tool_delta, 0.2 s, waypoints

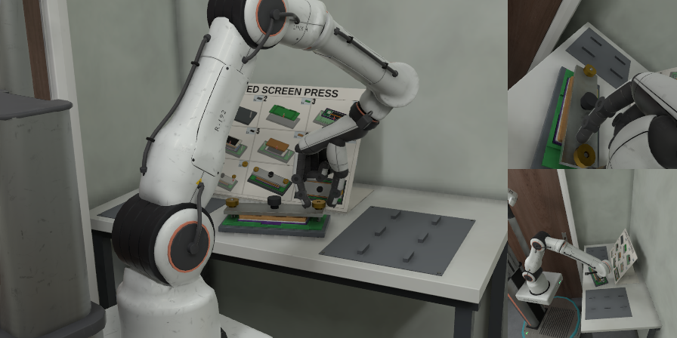R 124 452 1337, -5 100 3, -88 -6 47, 11, tips 6 43 177, 37 87 178, 9 63 98, -14 58 88, -31 57 79. Base. Camera 519, -1 27 96, 100 3 0

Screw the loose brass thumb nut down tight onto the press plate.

R500500500500500500489t498510499i502491498m500500500r500500500l500500500 B500500500
